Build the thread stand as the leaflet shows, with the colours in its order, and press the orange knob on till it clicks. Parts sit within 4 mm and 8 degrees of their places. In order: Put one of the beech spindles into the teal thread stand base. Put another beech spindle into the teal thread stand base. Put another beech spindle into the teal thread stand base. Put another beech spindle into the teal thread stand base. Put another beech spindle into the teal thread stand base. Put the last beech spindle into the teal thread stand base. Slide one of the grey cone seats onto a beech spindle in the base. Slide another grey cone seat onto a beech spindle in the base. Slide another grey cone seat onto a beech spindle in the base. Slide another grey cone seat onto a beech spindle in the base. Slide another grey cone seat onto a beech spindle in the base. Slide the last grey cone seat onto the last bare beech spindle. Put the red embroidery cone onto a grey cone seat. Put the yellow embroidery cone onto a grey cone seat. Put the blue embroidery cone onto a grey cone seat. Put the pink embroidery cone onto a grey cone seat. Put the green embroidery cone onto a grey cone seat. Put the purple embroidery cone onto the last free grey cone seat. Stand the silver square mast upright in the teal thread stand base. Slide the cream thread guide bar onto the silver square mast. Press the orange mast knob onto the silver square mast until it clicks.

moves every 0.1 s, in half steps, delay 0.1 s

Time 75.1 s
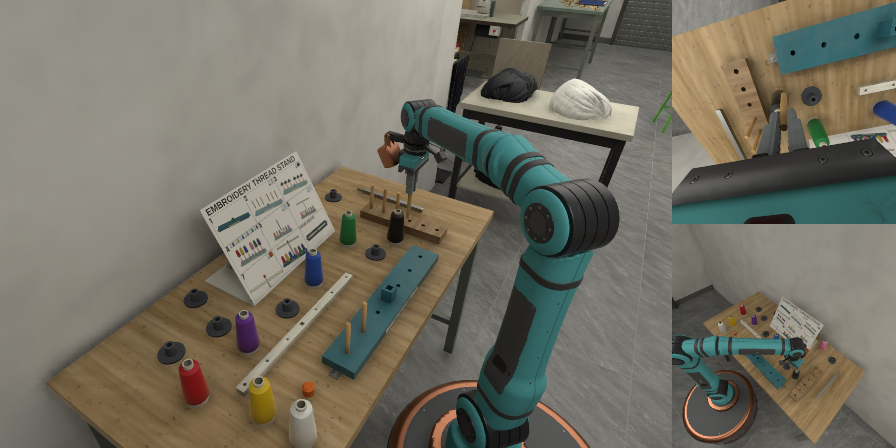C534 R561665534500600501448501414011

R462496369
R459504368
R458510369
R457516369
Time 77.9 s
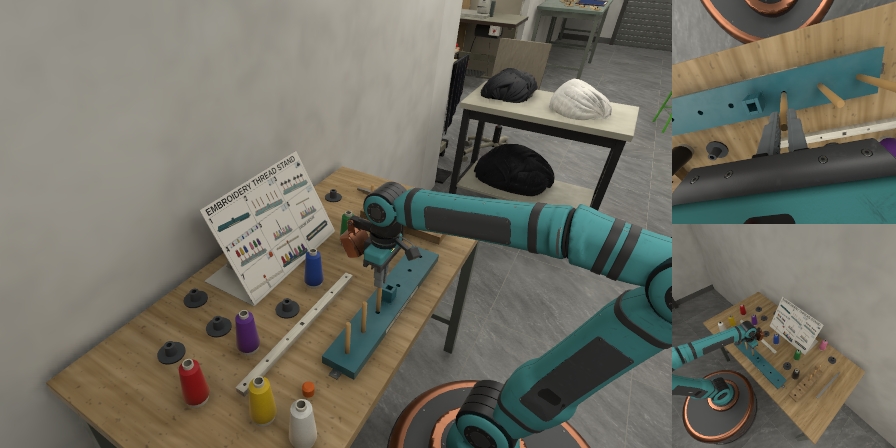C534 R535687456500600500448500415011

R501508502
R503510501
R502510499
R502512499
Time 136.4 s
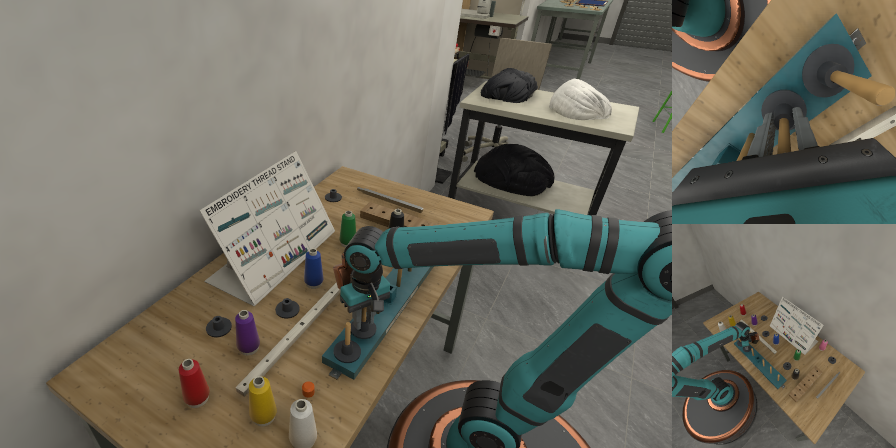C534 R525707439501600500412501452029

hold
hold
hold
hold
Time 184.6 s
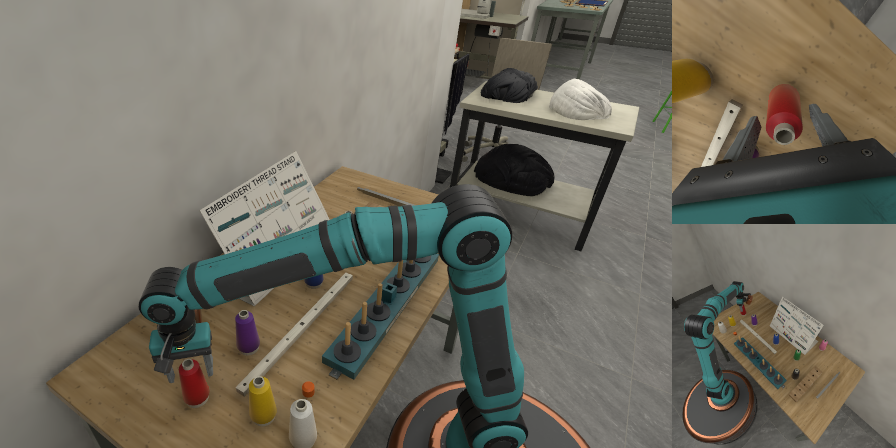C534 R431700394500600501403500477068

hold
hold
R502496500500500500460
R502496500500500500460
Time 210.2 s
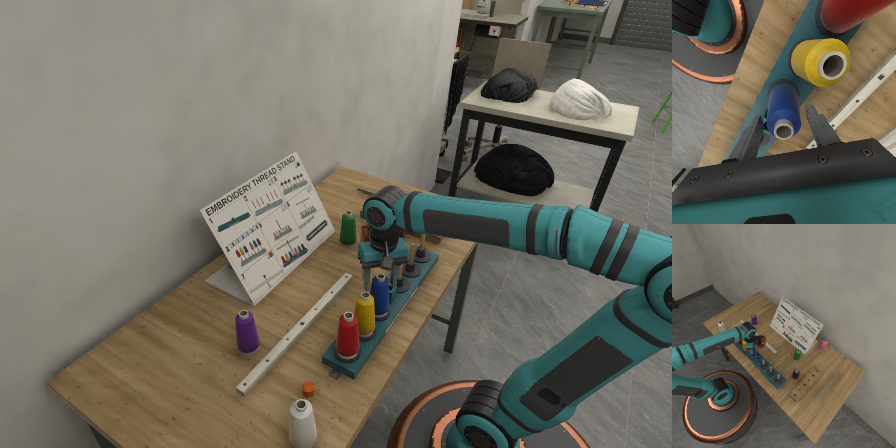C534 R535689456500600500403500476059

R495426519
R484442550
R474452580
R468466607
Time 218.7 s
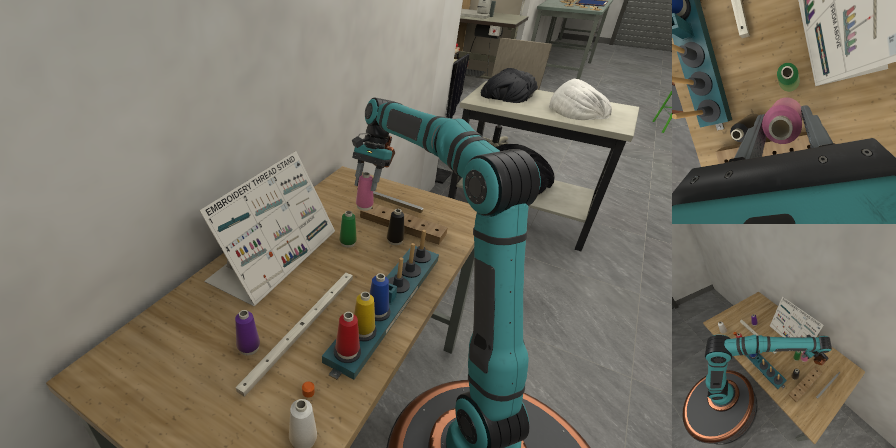C534 R528673553482594471414500552047

R552474370
R544476365
R539476364
R535476362
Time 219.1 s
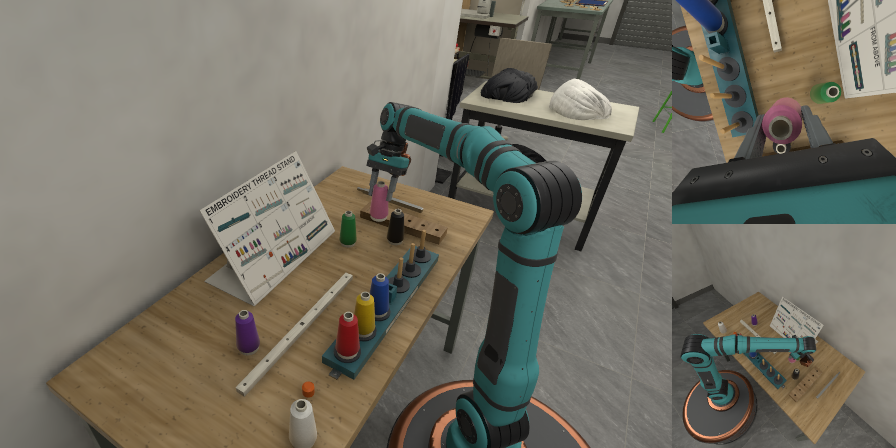C534 R539669528482594471415500552047

R533478363
R533480363
R533482365
R532486375
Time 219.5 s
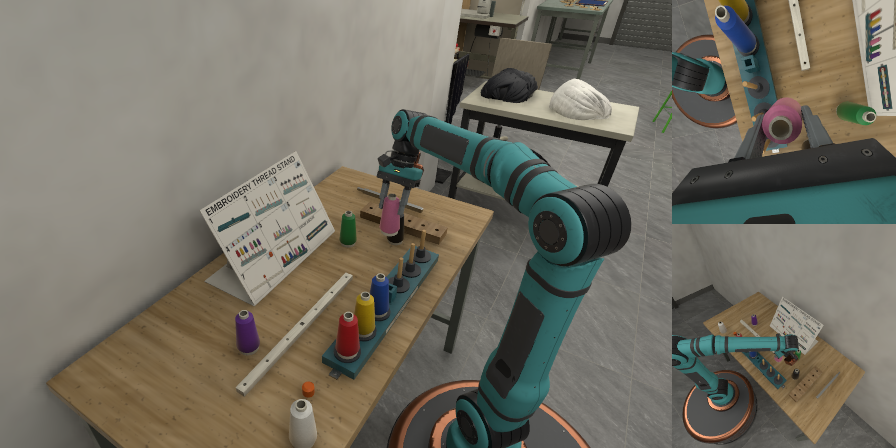C534 R544666508482594471415500552047

R527494390
R522504417
R516514441
R509516469
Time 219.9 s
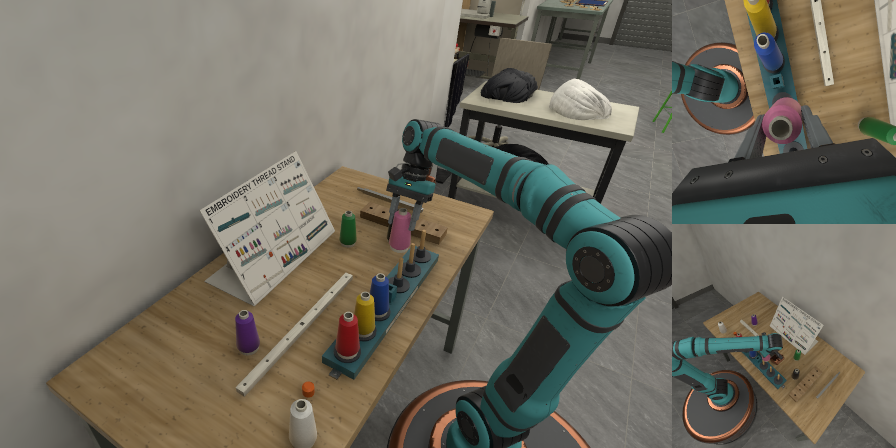C534 R550665485482594471414500552047

R505512485
R502506496
hold
hold
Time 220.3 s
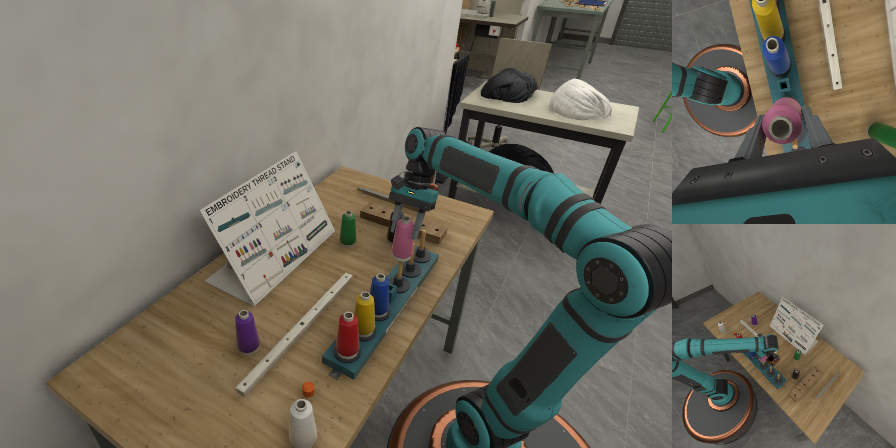C534 R551667482482594471414500552047

hold
hold
hold
R502498499
R502500499
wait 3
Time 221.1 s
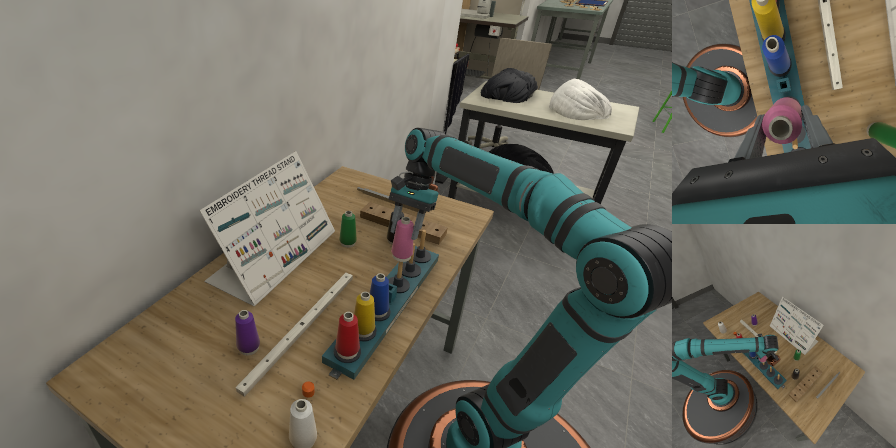C534 R551668482482594471414500552047

R502514499
R502534499
R502564499
R503584501
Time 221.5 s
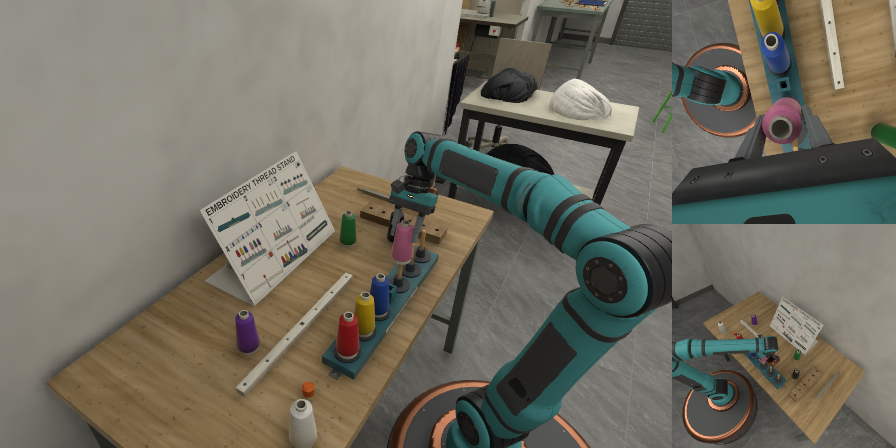C534 R551671482482594471414500552047

R502592499
R502586499
R502570499
R502552499
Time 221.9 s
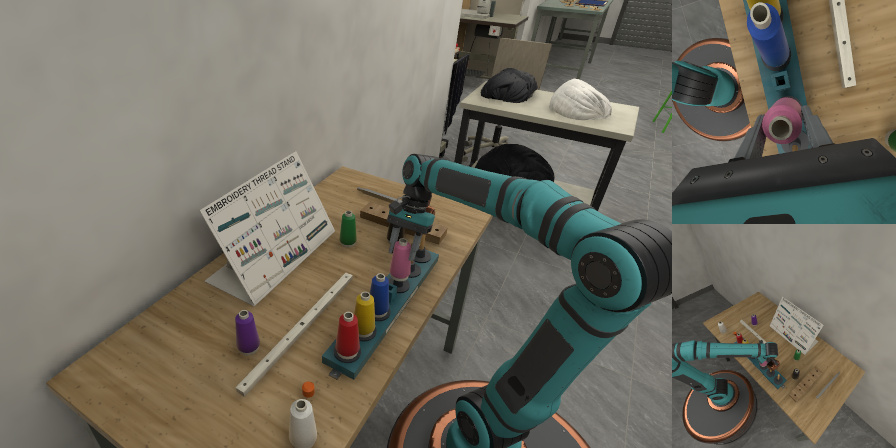C534 R551685482482594470414500552047

R502532499
R502518499
hold
hold
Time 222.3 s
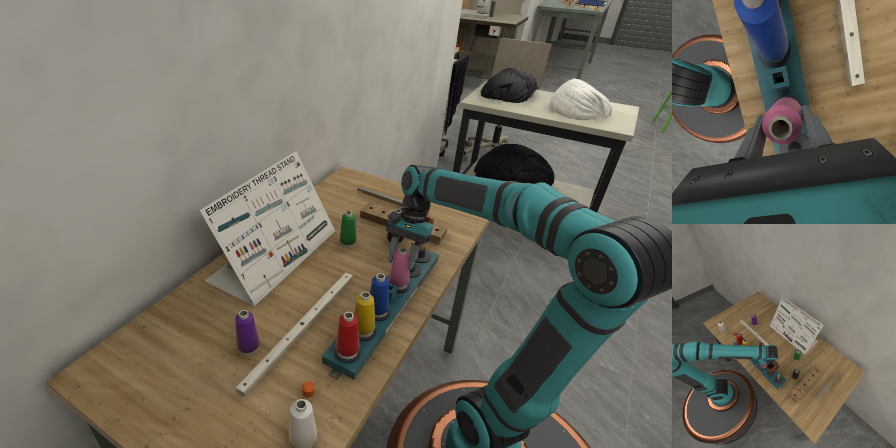C534 R551693482482594471414500552047

R501498497
hold
hold
R502498499500500500511
hold
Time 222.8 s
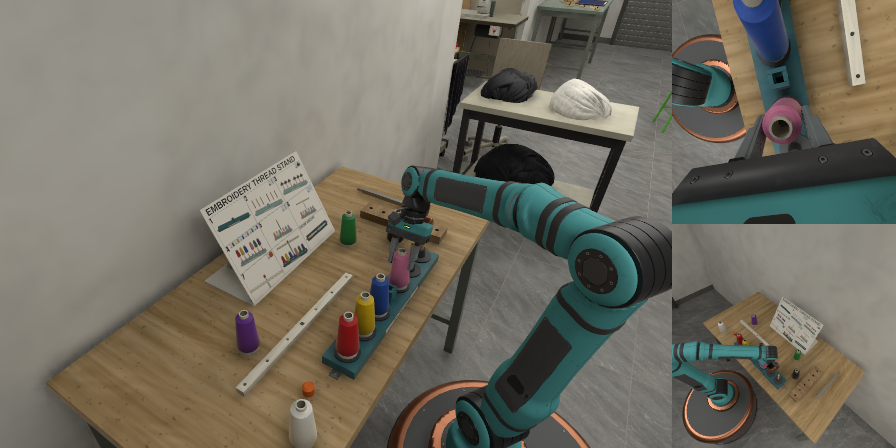C534 R551693482482594471414500552047

hold
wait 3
R502484499
R502466499
R502440499
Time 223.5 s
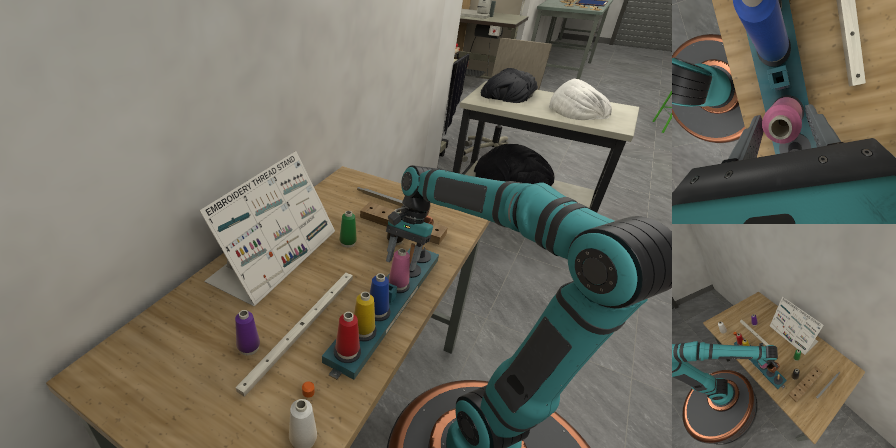C534 R551693482483594471414500552058

R500424500
R497422502502498499500
R493432511502496499500
R480450536505492497500
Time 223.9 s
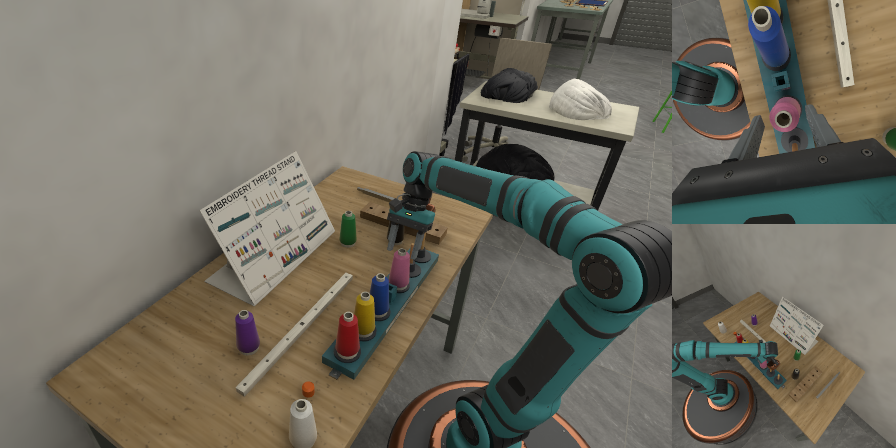C534 R551682482483594471414500552058

R463466564507486496504
R446482589513478495500
R437494606517474493506
R434504612519470493500
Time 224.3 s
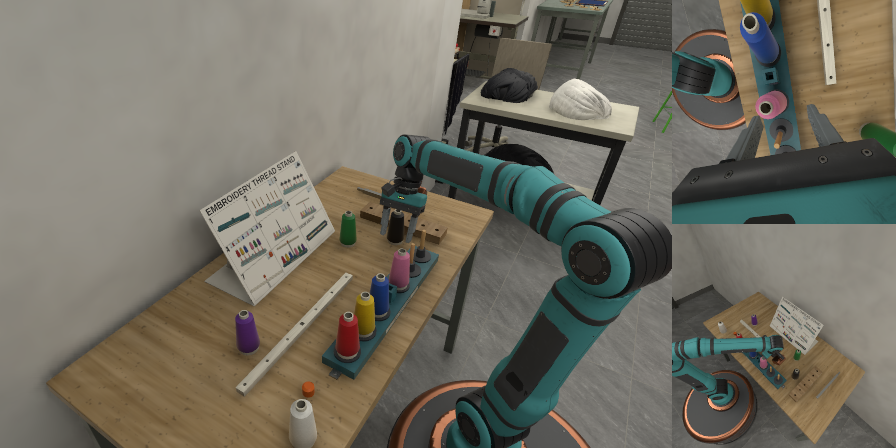C534 R547675489486595473412500547062

R433510614521468493500
R430514615521468494500
R429514614521468495500
R429514614522468496500
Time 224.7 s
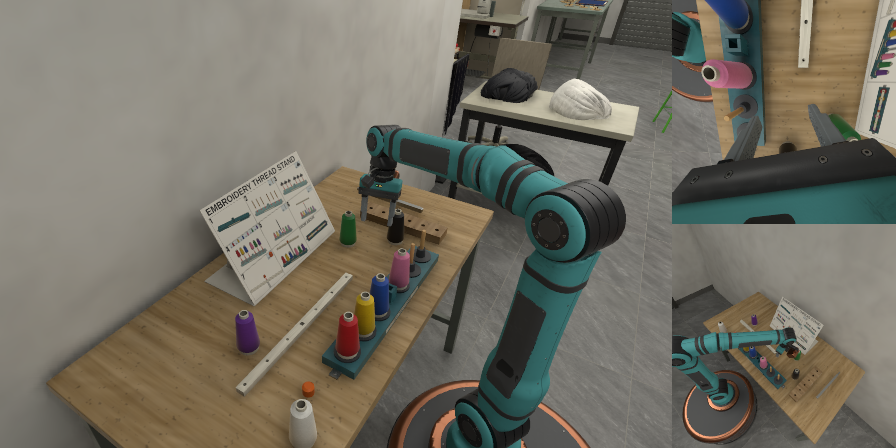C534 R534676511496598483404500528066

R432516611522470497503
R438518602518474499500
R446520587516480500500
R460522564512484501500
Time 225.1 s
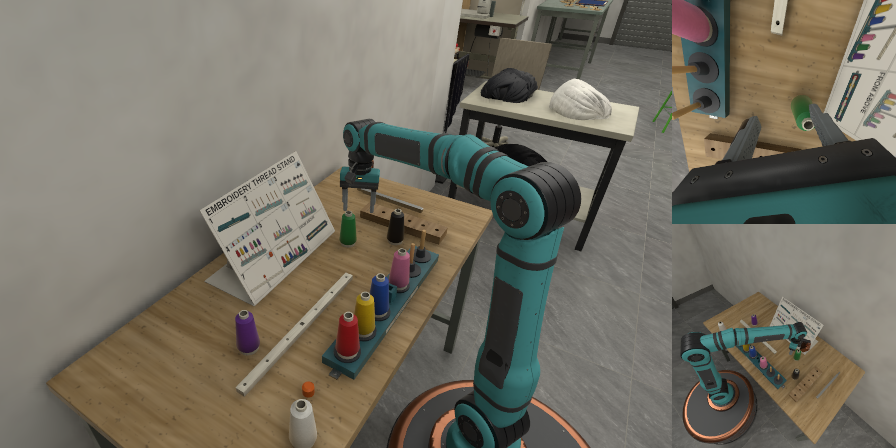C534 R521679530500600494401501510069

R473524542508490501500
R487520521506494502500
R494514508
hold
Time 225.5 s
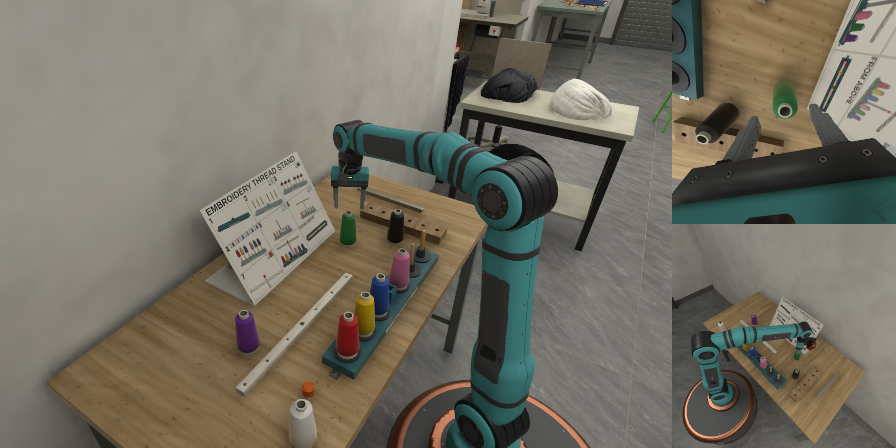C534 R516683539500600499400500503069

R502500498
hold
hold
R502510498
R502524498
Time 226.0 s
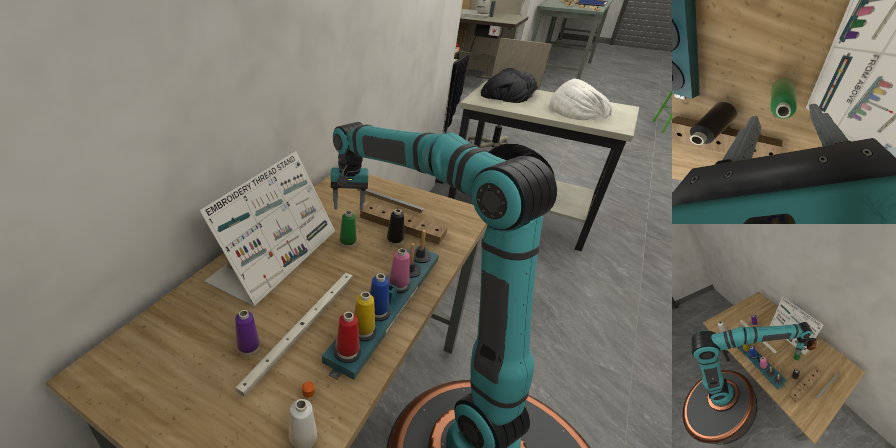C534 R516685540500600501400500502069

R502546498
R502560498
R502564498
R502560498
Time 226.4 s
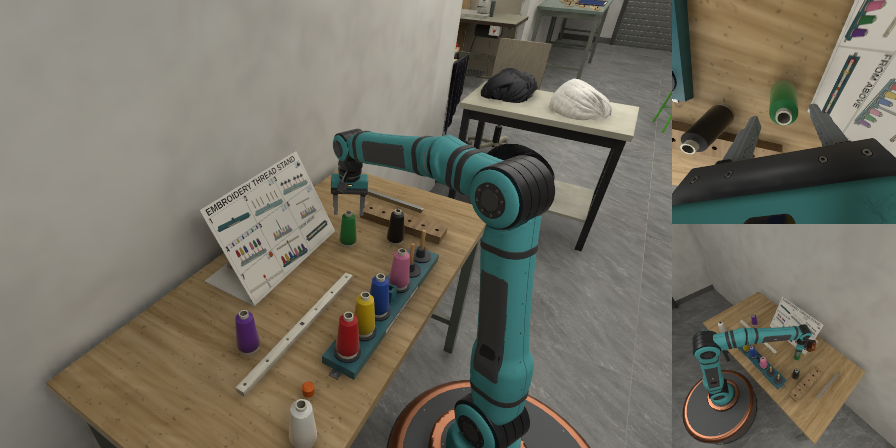C534 R516691540500600501400500502069

R500544498500500500500
R500530498
R500514498
hold
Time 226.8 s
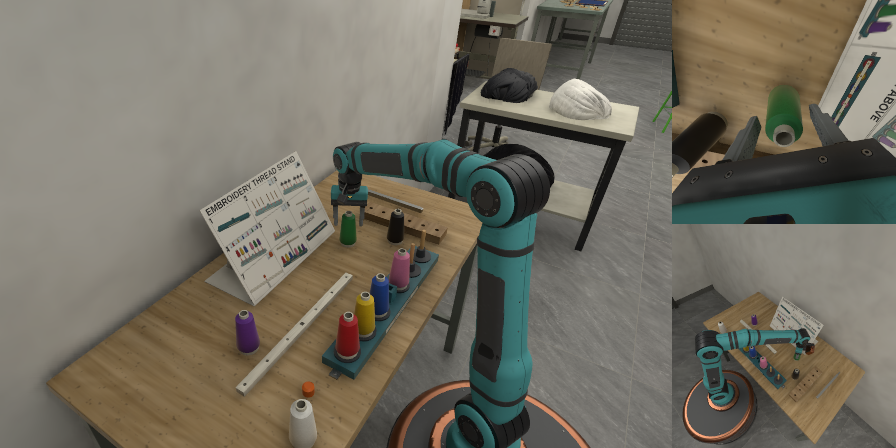C534 R516700540500600500400500502069

hold
R502496498500500500460
R502496498500500500460
R500496498500500500460
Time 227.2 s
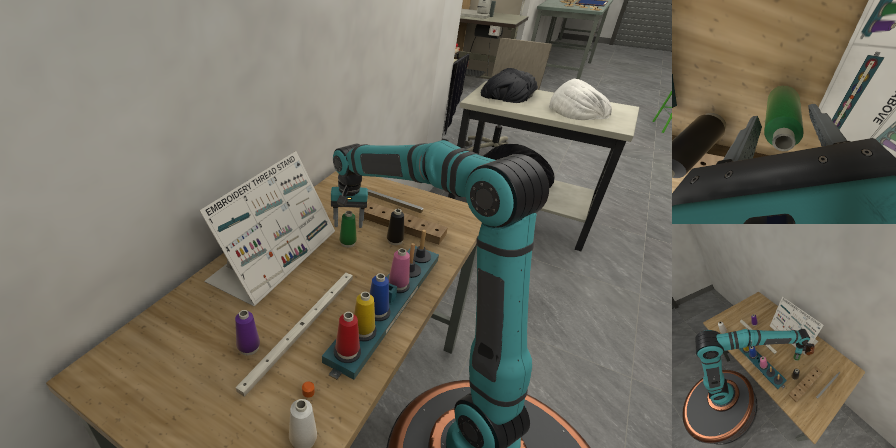C534 R516701540500600500400500502067

R500498498500500500490
R500498498500500500490
R502498498500500500490
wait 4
R502482496
R506466492
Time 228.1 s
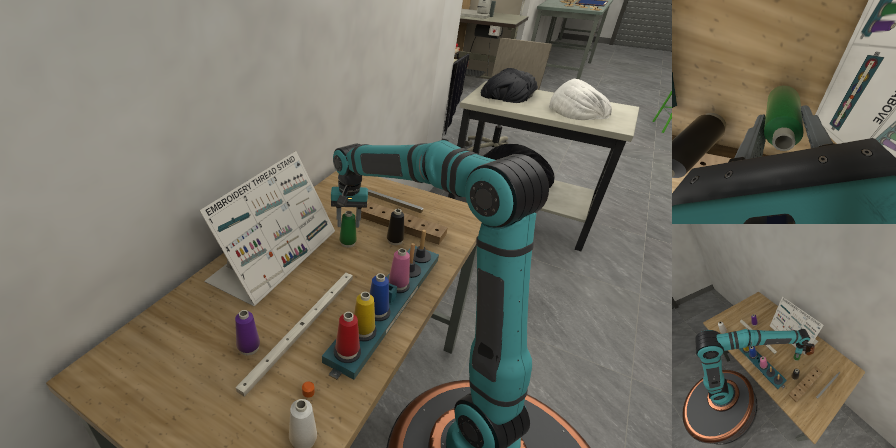C534 R516701540500600500400500502047

R523444477
R543432459
R566424438
R580422426
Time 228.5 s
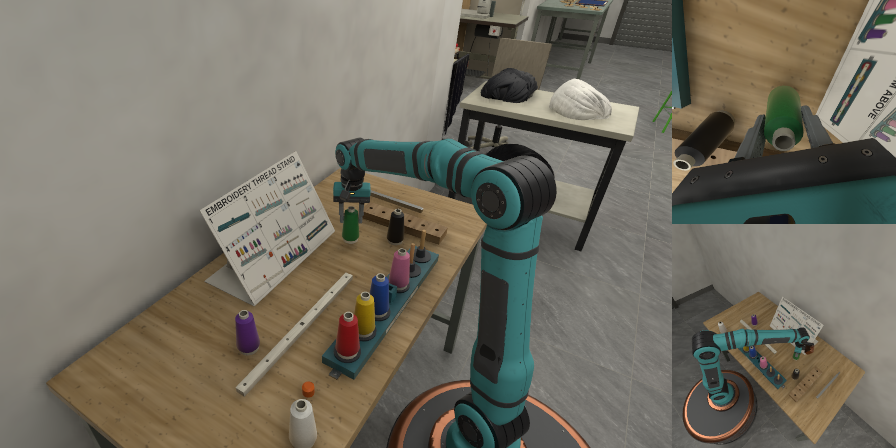C534 R518696539500600500400500502047

R590426418
R594428416
R594432413
R596432413
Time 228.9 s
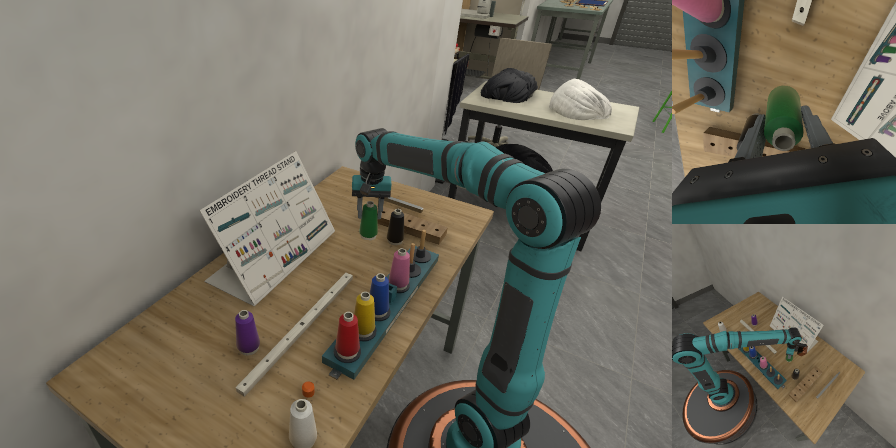C534 R533682525500600500400500502047

R594436413
R592436416
R584446422
R574456432
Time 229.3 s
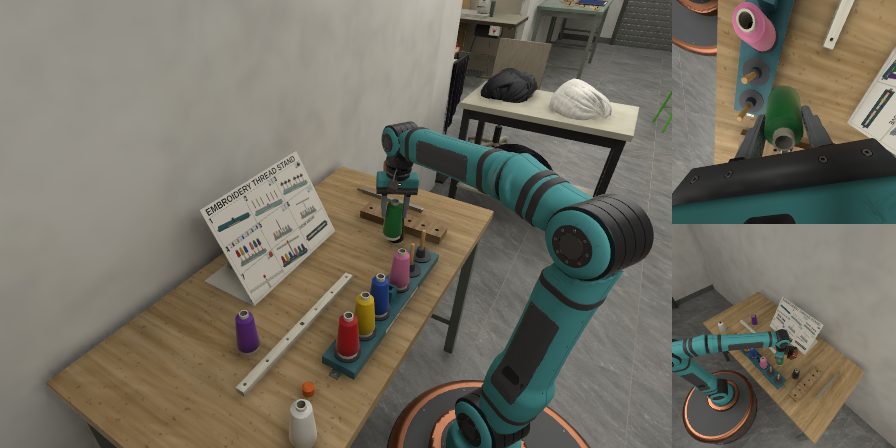C534 R549671510500600500400500502047

R559478446
R541494463
R523506479
R510508490
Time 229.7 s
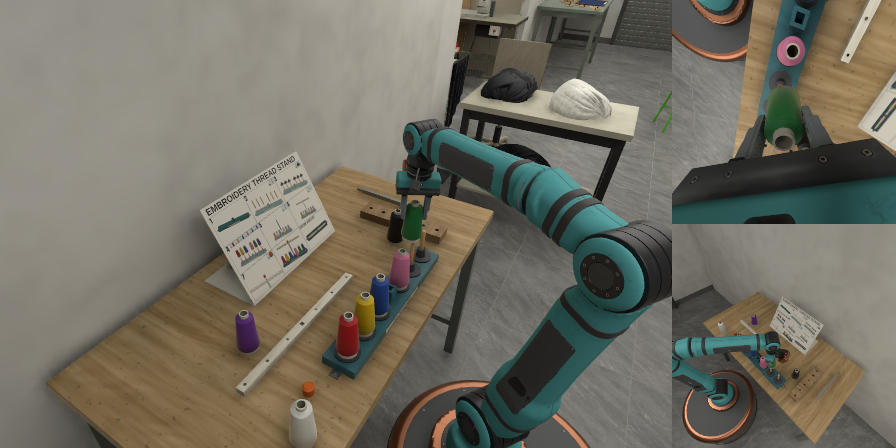C534 R560666500500600500400500502047

R504506496
hold
hold
hold
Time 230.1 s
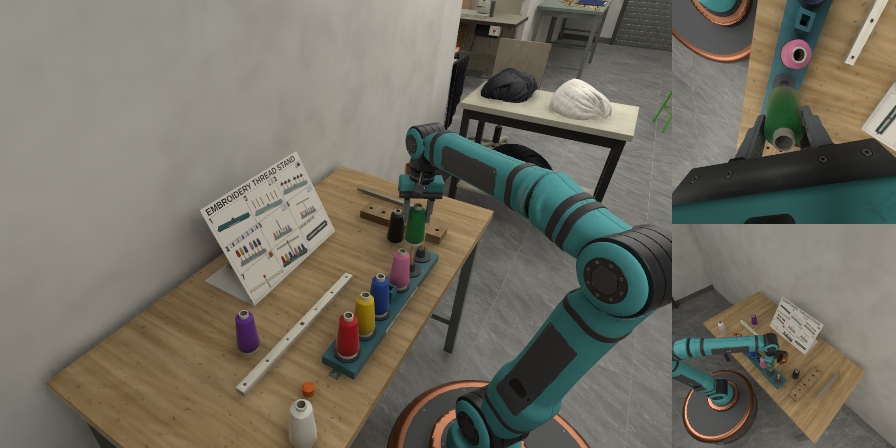C534 R561668499500600500400500502047

R502514500
R502534500
R502566500
R500586500
R500592500
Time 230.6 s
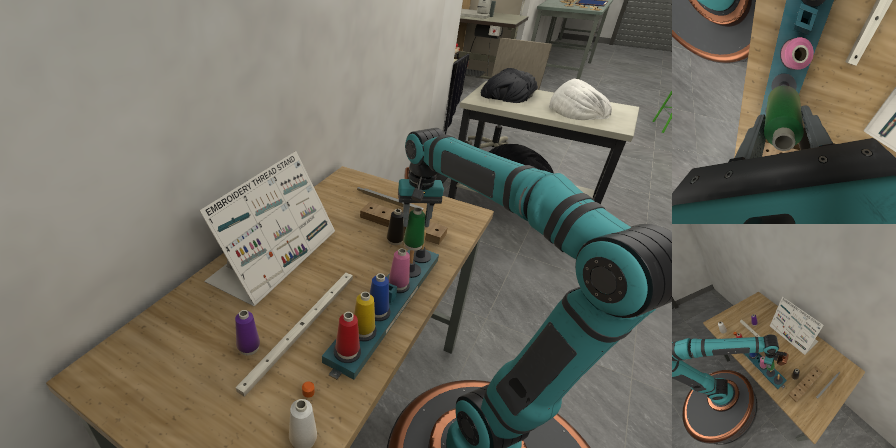C534 R561671499500600500400500502047

R500586498
R502570498
R502554498
R502534498
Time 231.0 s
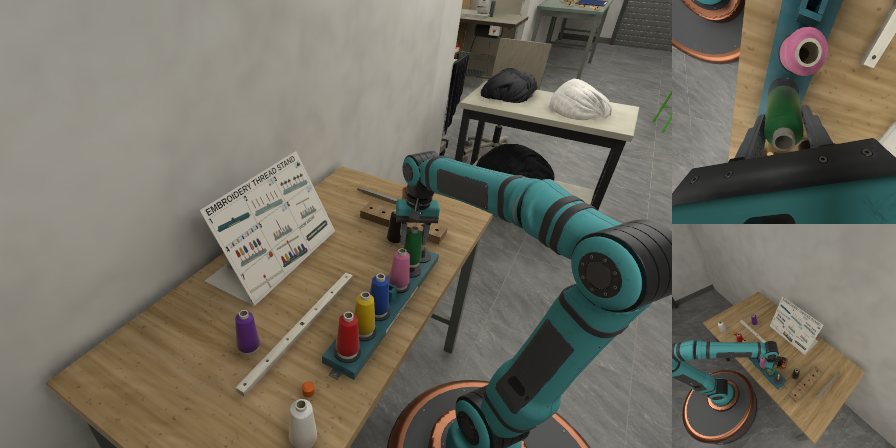C534 R561688499500600500400500502047

R502518498
hold
hold
hold
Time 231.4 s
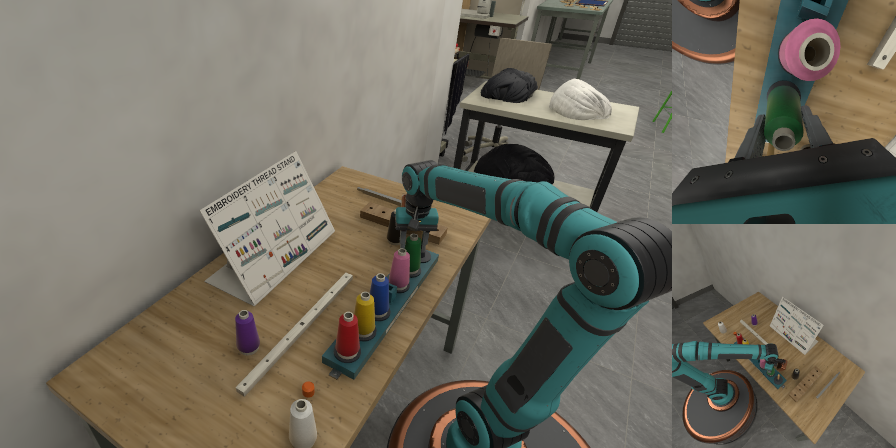C534 R561693499500600500400500502047

R500498498500500500512
hold
hold
hold
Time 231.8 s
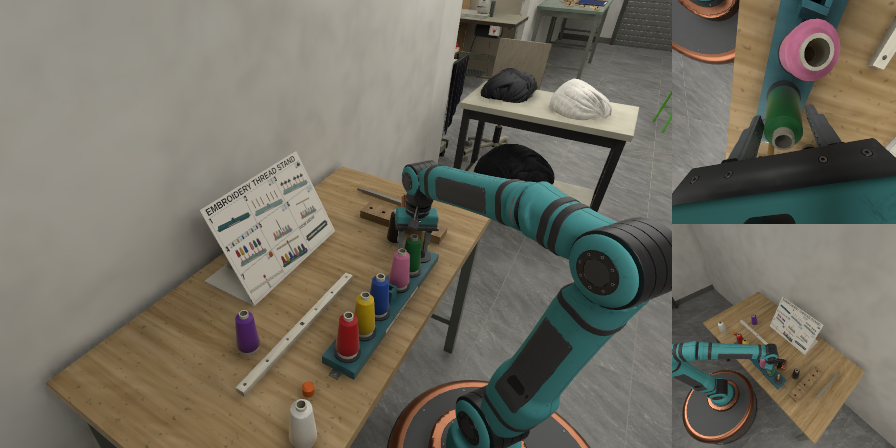C534 R561693499500600500400500502059

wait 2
R502484498
R502466498
R502440498
R500424498
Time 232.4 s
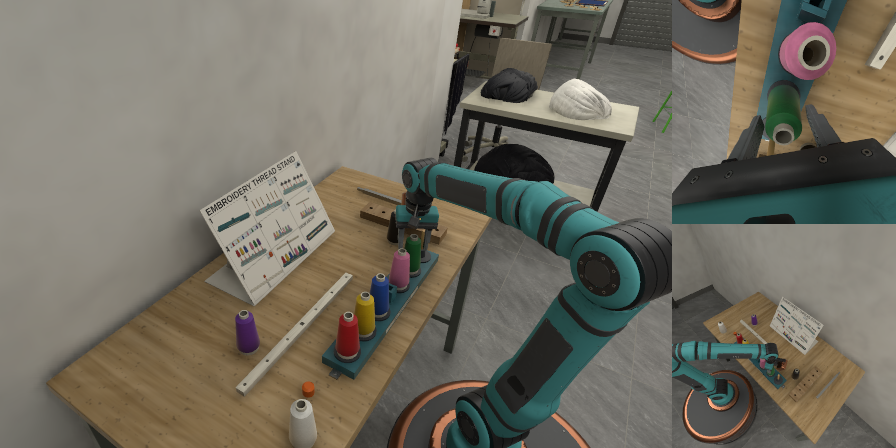C534 R561690499500600500400500502059

R496422496
R484430488
R457448473
R431464454
